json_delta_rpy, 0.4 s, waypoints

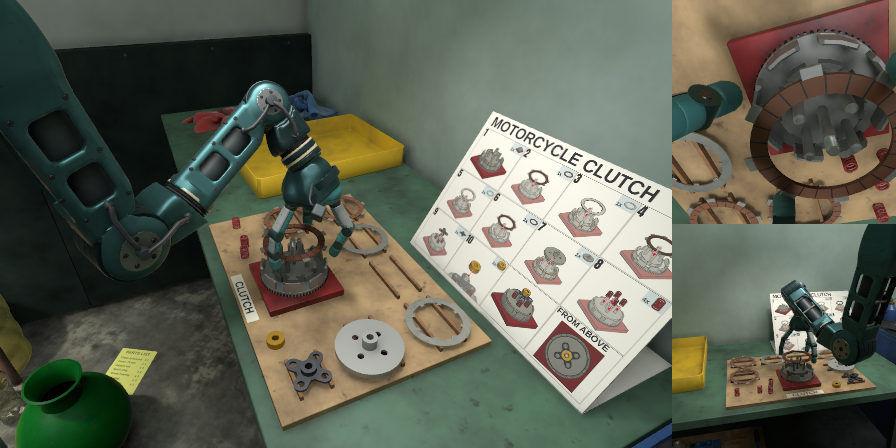R 396 -135 112, 0 -1 -100, -16 99 -1, 112, tips 0 -38 152, 65 38 153, -69 40 152. Base. Camera -96 -453 546, 73 40 -56, 49 -87 1

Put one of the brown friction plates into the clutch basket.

{"arm": {"position": {"x": -0.6, "y": 0.0, "z": -7.3}, "rotation": {"roll": 0.3, "pitch": 0.5, "yaw": -0.5}, "grip": 0.66, "thumb": {"thumb_x": 0.0, "thumb_y": 0.8, "thumb_z": 0.2}, "index": {"index_x": -9.7, "index_y": -5.3, "index_z": 2.0}, "middle": {"middle_x": 8.5, "middle_y": -4.3, "middle_z": 2.5}}}
